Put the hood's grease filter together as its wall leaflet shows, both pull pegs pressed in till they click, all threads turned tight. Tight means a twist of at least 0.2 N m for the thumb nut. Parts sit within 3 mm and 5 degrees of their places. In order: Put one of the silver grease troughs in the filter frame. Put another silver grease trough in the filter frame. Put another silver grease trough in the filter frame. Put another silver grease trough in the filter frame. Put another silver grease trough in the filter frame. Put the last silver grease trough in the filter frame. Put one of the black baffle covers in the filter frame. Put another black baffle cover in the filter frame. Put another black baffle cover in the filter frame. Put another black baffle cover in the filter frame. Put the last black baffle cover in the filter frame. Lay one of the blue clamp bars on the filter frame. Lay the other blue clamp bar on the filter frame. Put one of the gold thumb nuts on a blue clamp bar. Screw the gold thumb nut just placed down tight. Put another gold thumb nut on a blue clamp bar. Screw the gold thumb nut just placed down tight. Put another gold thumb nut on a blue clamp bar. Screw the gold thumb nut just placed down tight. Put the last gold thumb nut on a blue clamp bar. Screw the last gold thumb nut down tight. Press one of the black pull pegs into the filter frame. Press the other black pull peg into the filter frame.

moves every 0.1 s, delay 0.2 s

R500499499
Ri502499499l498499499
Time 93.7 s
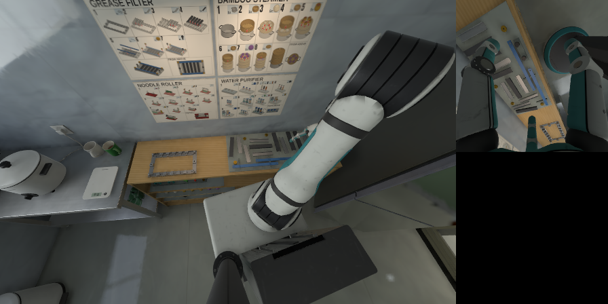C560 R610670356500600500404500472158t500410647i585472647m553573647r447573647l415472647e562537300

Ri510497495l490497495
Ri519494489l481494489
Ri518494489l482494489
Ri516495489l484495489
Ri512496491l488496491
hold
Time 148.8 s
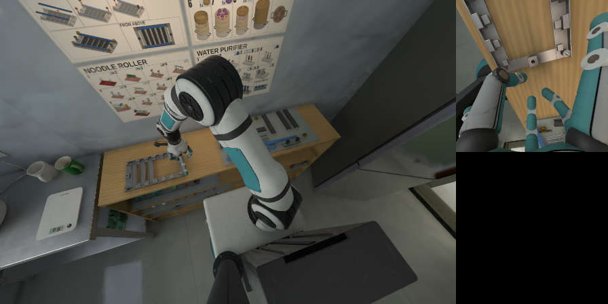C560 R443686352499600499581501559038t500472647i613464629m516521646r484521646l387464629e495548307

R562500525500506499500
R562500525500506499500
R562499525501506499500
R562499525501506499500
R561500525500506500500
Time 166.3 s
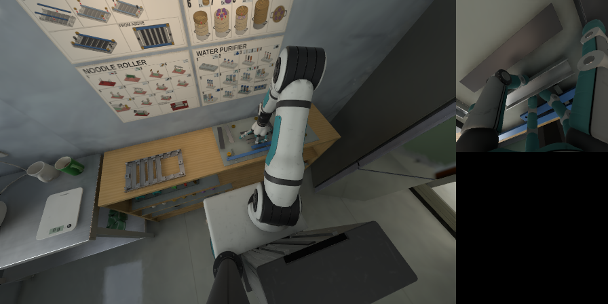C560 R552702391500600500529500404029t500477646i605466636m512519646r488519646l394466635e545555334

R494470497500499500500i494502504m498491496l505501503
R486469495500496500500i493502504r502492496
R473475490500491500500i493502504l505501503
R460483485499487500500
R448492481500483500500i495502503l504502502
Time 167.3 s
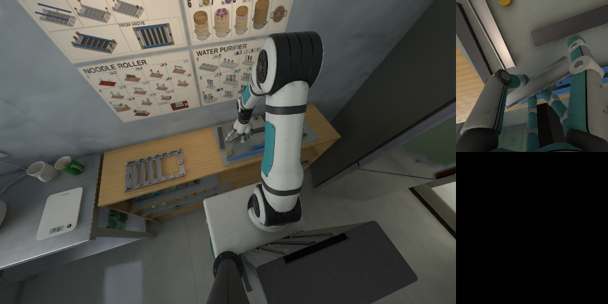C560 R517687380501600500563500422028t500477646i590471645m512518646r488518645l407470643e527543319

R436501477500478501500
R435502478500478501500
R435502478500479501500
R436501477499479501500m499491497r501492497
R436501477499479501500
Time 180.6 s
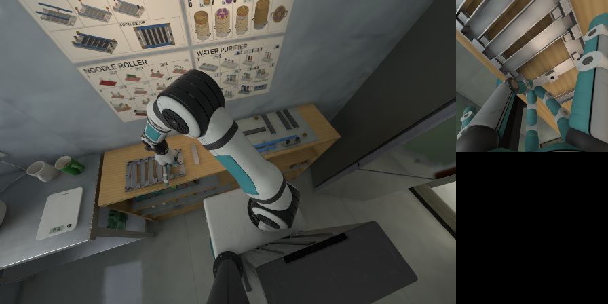C560 R427690340500600500596500528006t500490647i612464630m507509647r493509647l388463629e486552303

R508498510t500489499m504507499r496507499
R515497522t500487500m506510500r494509500
R523496533t500488500m507511500r493510500
R529495542t500490500m506509500r494509500
R532494547m504506500r496506500
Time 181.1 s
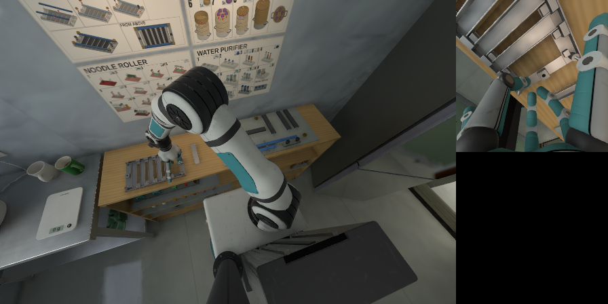C560 R431689347500600500596500528021t500481646i612464630m511514646r489515646l388463629e488552305

R532494548
R530495544
R524496535
R517497523
R510497513
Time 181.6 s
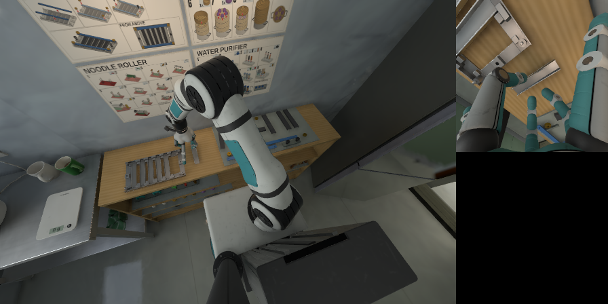C560 R447687370500600500596500528038t500473646i612464630m516522646r484522646l388463629e496553316

hold
hold
hold
R501500499
R500507500
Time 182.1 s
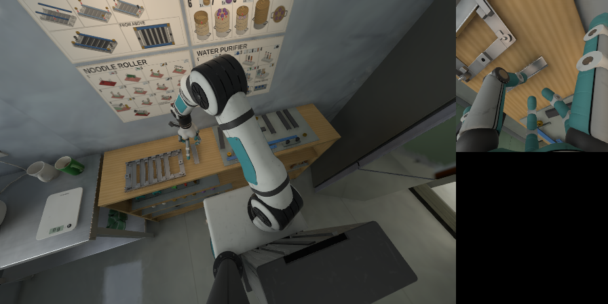C560 R450687375500600500596500528038t500473646i612464630m516522646r484522646l388463629e498553318

R499516502
R499527503500499500500
R499532504
R499529503
R500522501500500501500
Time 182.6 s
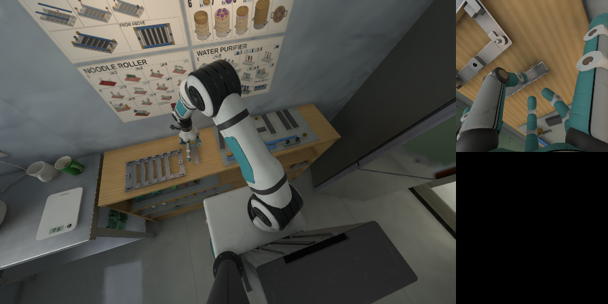C560 R450695376501600500596500529038t500473646i612464630m516522646r484522646l388463629e496557322

R501514500
R502509499
R501503499
hold
hold
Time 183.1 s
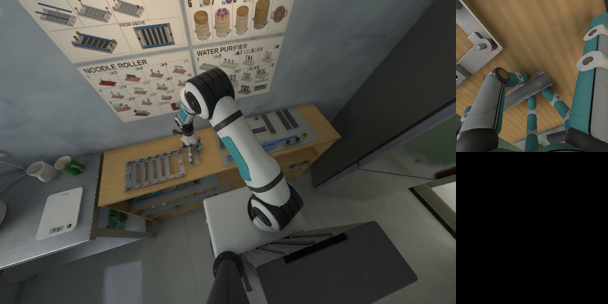C560 R449705377500600500596500529038t500473646i612464630m516522646r484522646l388463629e492564326

hold
Rt500503500m498498500r502498500
Rt500504500m497496500r503496500
Rt500504500
Rt500504500m497496500r503496500
Rt500502499m499499499r501499499
Rt500506497i499500501m497496497r503496497l501501502
Rt500510495i495501504m495493496r505493496l504501504
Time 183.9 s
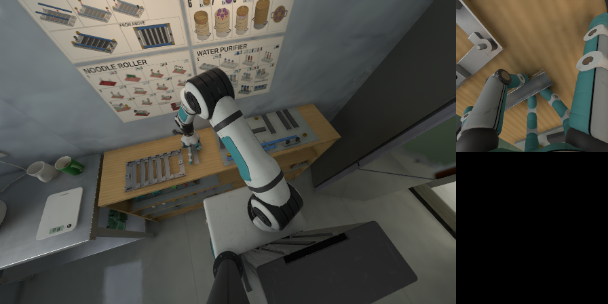C560 R449705377500600500596500529031t500476647i612464630m514519647r486519647l388463629e492564326

Rt500510495i493502506m495492496r505492496l506502505
R501498500t500510495i494502505l506502505
R501495499i494502505m497492497r502492497l506502505
R501489499t500510495i494502505m498492497l506502505
R501481499i494502504l506502504
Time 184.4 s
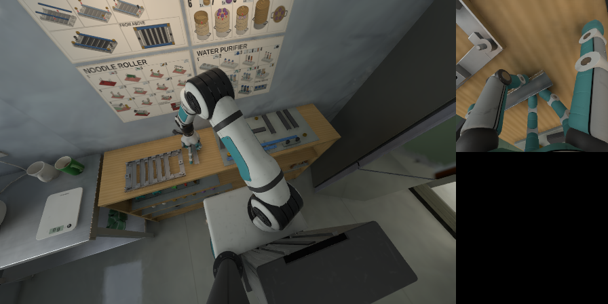C560 R449704377500600500596500529028t500477646i605466636m512518646r488518646l394465635e492564326

R500474499l506502504
R498468498i497501502l506502504
R491469493i495502503l507502504
R482475486i495502503l507502504
R472485479
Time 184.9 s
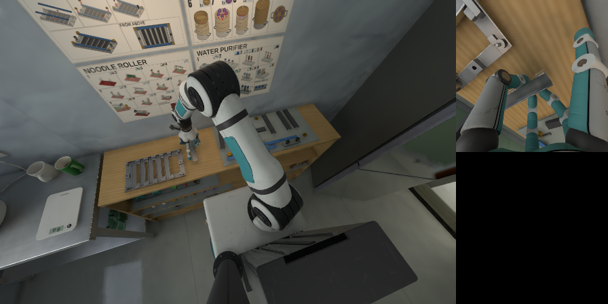C560 R447691376499600500596500529028t500477646i598468641m512518646r488518646l403468641e495557320

R461494472i497501502m499491496r501492496l504502502
R458501469
R461504471
R469504478m499492497r501492497l502500501
R480502484
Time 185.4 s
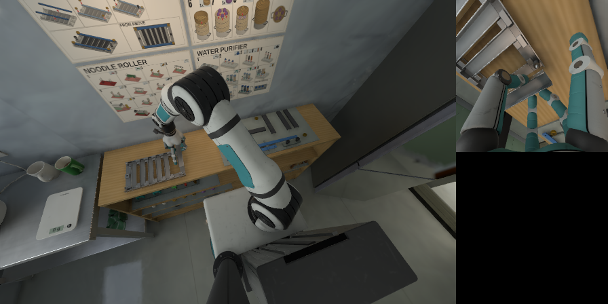C560 R428689362500600500596500529028t500476646i593470644m512517646r488518645l409471645e487558314

R490500491i501500499r500492498
R496499496
hold
R501499500500501500500t500511495i498500501m500492497r501492497
hold
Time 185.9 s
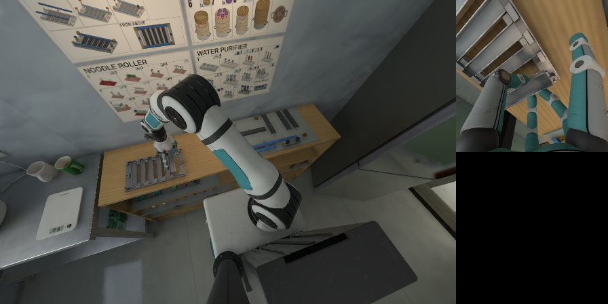C560 R421690358500600500596500529028t500476646i593470643m512518646r488517646l411471645e484560312

hold
R502504499500500504500
R502510500500501507500
R502516501500502509500
R502519501500502509500
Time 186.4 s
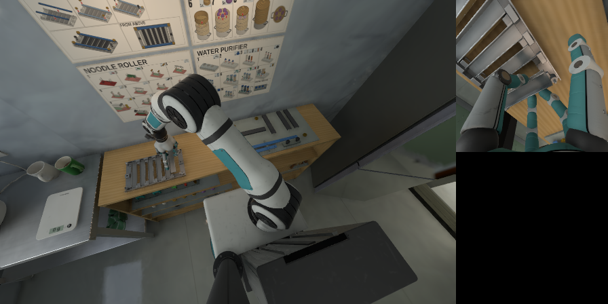C560 R421692358495600500596505527028t500476646i591470645m512517646r488517646l411471645e484560313

R502516500501501506500m501492497r500492496
R501510500
R501505499502500502500
R501502499503500502500
R504499499503497501500r499492497
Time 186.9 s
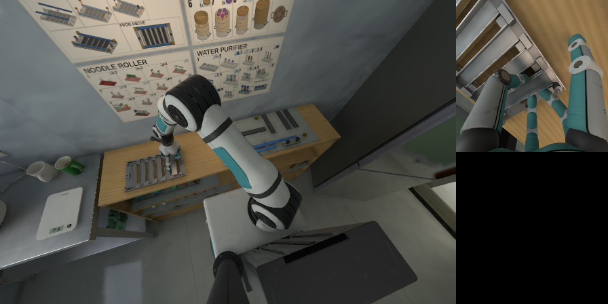C560 R421700359486599501596513525028t500476646i591470645m513517646r488517645l411471645e484562315

R505499500503495499500
R504500499504497496500
R501500497504500494500
R500499496
R501500495500501500500
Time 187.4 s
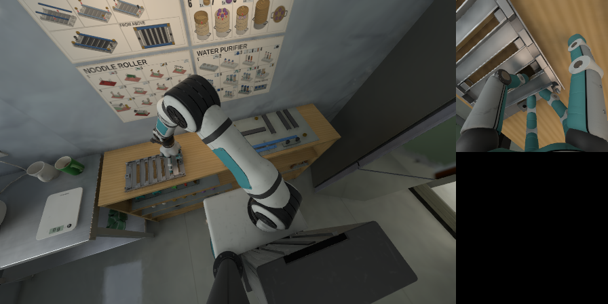C560 R422700358490599507595507530028t500476646i591470645m513517645r487517645l411471645e483561313

R501502497497501503500
R501504499494500503500t500512494m501492498r499493498
R500504499494499502500
R500503499495499502500
R503501499497501501500
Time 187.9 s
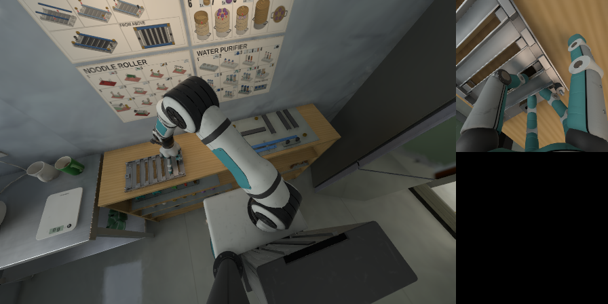C560 R422702357488599503595511529028t500476646i591470645m513517646r488517645l411471645e483562314

R505500500498503500500
R504502500499502497500
R501503500499500494500r497492498
R499502501499499495500
R498502501499499498500t500510495m500494498r499495499
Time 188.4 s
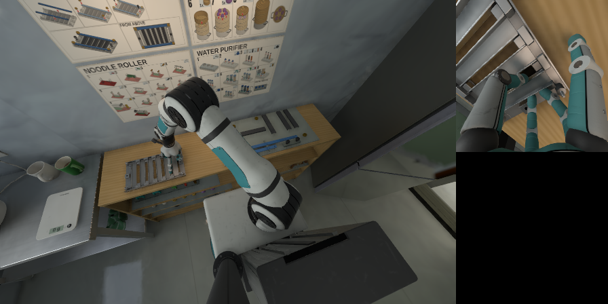C560 R422703358490599499596510527028t500476646i591470645m513517646r488517645l411471645e483564316

R499501501t500503498m500498499r500498499
Rt500499500m501500500r501500500
R501500500r500500499
Rt500499500m502501500r499501500
Rt500499500
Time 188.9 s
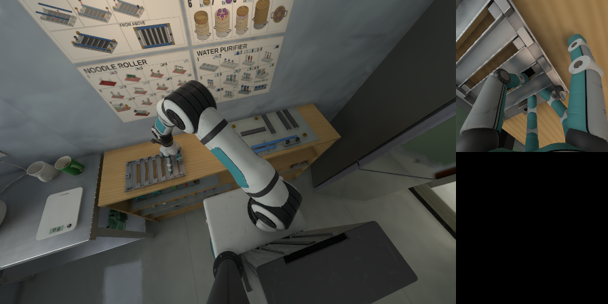C560 R422704358493600496596507528030t500474647i591470645m513518646r488518646l409470644e481567317

Rt500499500m503502500r498501500
hold
R501499500m504502501
R501496500m505502501
R500491500t500499499l502500501
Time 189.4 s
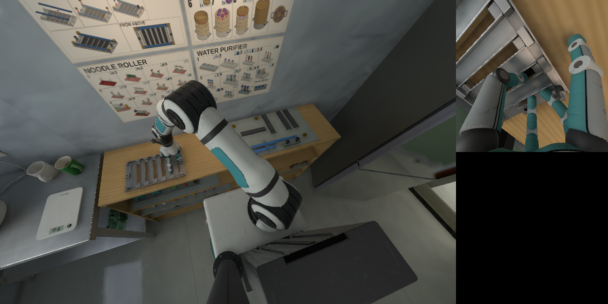C560 R422704358493600496596508528033t500473647i591470645m513518645r486519645l409470645e481567317

R500479500502499498500t500500499
R501470500502498496500t500501500i501500499l499500499
R504468498502492496500i511497493m500502501r499501501l488496493
R507472496502484496500t500500501i516495490m499502501r499502501l484495490
R511480495502474498500i513496492l487496492
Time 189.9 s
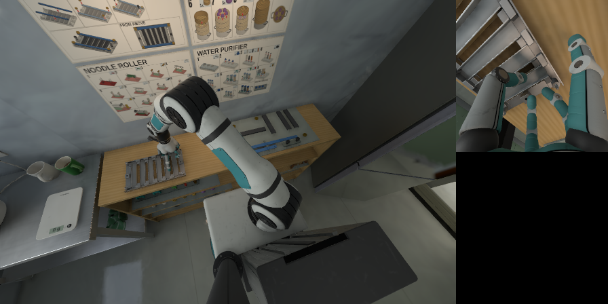C560 R422694358497600498595504530036t500473646i592470644m517520646r486519645l410470645e483562314

R514488494501467499500i511496491l488497491
R516492494500464500500i506498495l491497493
R515493494500465500500l492498494
R512495495500473500500i504499496
R508497496500482499500i503499497r499501500
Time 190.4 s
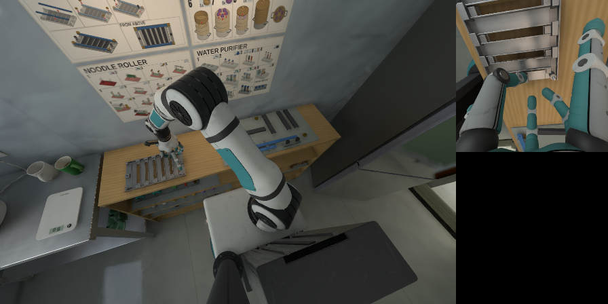C560 R429686355499600500561500579038t500473647i609464632m516522647r485521646l389464631e489554309

R504498498500491500500i503499497
Ri503499497
Ri504499496
hold
R502499500500499500500
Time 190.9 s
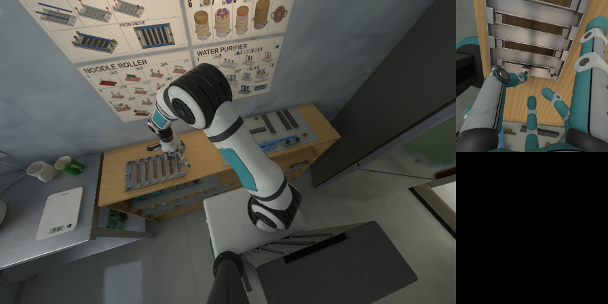C560 R431686355500600500547500588038t500473647i610464632m516522647r484522646l388464630e490553309

R507499504500494500500
R515499509500486500500i502499498
R527499517500474500500
R536499523500464500500i504499497
R541500526500459500500i503499497
R542499527500457500500l499499499
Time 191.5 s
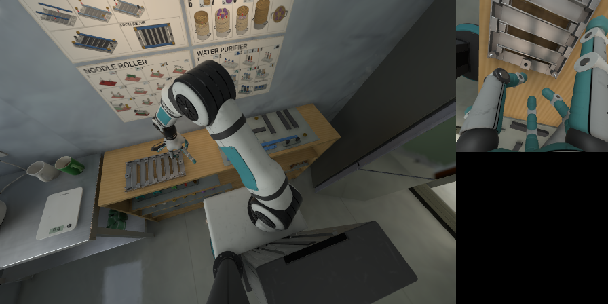C560 R437686359500600500526500596038t500473647i610464632m516522647r484522646l388464630e493552311

R542500527501457499500
R542500528501457499500
R541500527500458500500
R540499526500459500500
R540499526501459500500
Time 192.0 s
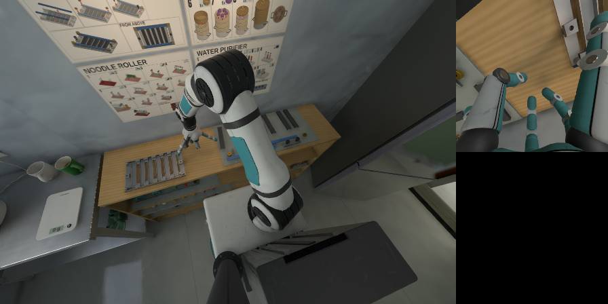C560 R459686373500600500451500587038t500473647i613463629m516522647r484522646l388463629e502550317

R540500526501459499500
R540500526501459499500
R540500525500458500500
R536499522500463500500
R527499517501473500500
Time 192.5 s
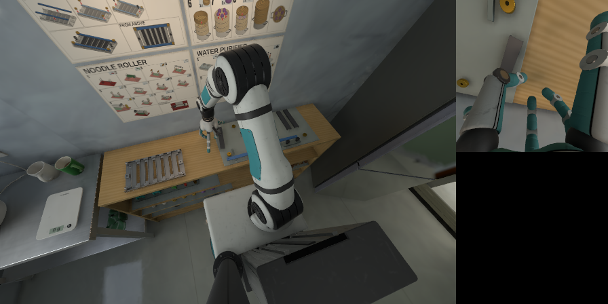C560 R480686387500600500404500529038t500473647i613463629m516522647r484522646l387463629e512550324

R516499510501484499500
hold
R502499500
R501499499500500500500
hold
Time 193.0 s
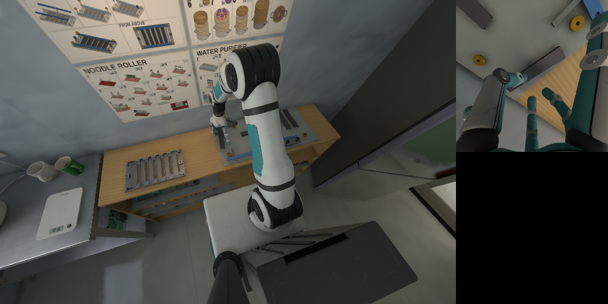C560 R492687395500600500401500486038t500473647i613463629m516522647r484522646l387463629e517551327

hold
R501507500
R500515500
R500524499
R501528499
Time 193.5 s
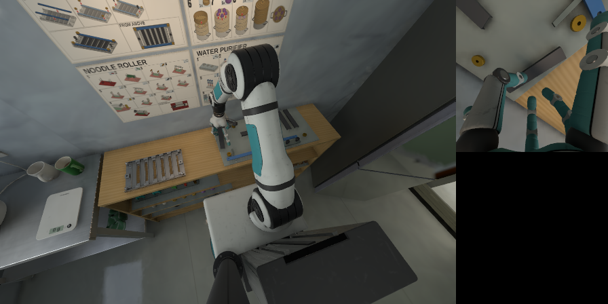C560 R492690395500600500401500486038t500473647i613463629m516522647r484522646l387463629e516553329

R501526499
R501520500
R501513499
R502507499
R501503499
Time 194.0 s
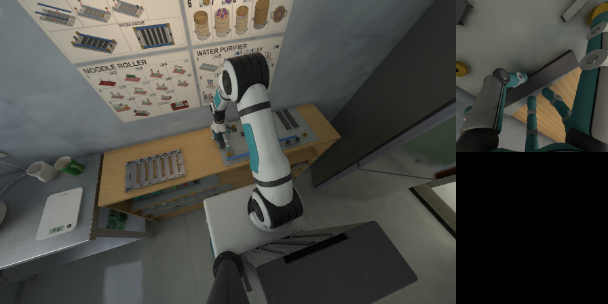C560 R492702395500600500401500486038t500473647i613463629m516522647r484522646l387463629e514560335

hold
hold
Rt500503500m498498500r501499501
Rt500506500m496496500r503497501
Rr503496500
Rt500501499m496495499r504495499
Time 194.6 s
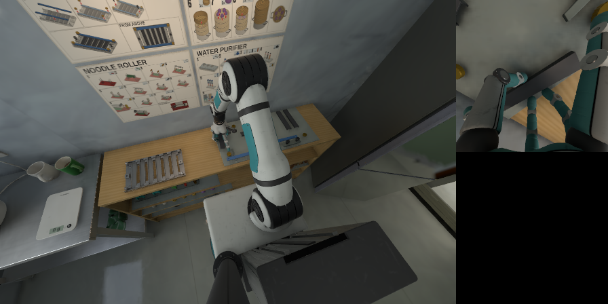C560 R491703395500600500401500486036t500475647i613463629m516521647r484521647l387463629e514560335

Rm499499499r504494499
Rt500505498i499500501m498497498r501498499
Rt500511496i496501504m496494497r502497498l502501502
R502500499t500515494i494502505m494492496r503494496l505502505
R502499499i494502505m495491496r504491496l507503506
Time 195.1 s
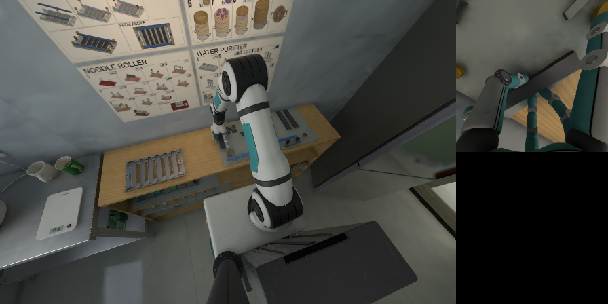C560 R491703395500600500401500486030t500477647i612463630m513519647r487519647l388463630e514560335

R502497499i494502505m495490495r504491495l507502506
R501492498i494502505m496489495l506502505
R501483498i494502505l506502505
R500475498i494502504
R495469496i495502504r503491496
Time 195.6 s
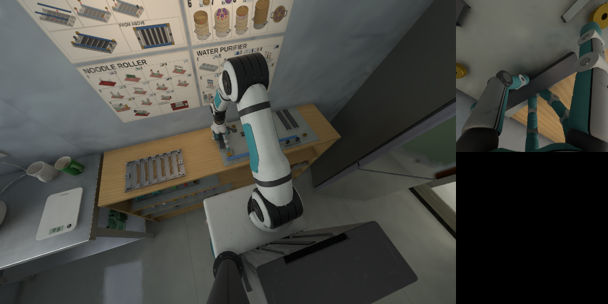C560 R492701394500600500401500486029t500478647i604466637m512519646r487519646l396466637e514560334

R488469492
R476476484500499500500i496501502m497489495l501500501
R464485476500498500500i501500500
R453493468500497500500
R447499464500496500500
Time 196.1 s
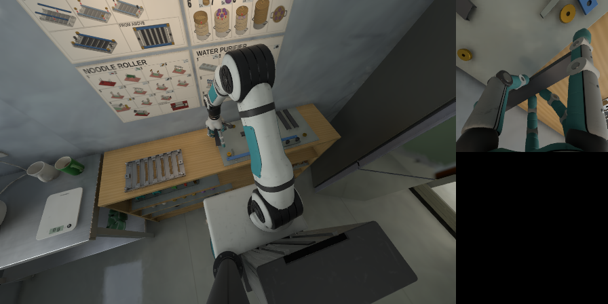C560 R481687388500600500401500485029t500478647i596469643m512518646r487519646l401468640e512551324

R444502461499496501500
R444503461499497501500
R444503461500497501500
R444502461500497501500m497489495r502491497
R443502461500496501500
